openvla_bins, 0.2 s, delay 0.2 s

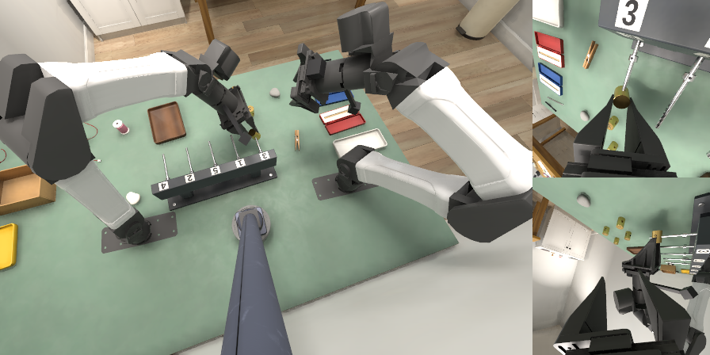R 72 -206 540, -75 -13 65, -16 99 2, 55. L -41 -129 634, 45 20 87, -82 48 31, 24. Camera 619, 0 -37 -93

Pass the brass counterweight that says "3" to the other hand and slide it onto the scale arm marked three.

128 128 128 128 128 128 187 132 140 123 128 128 128 49
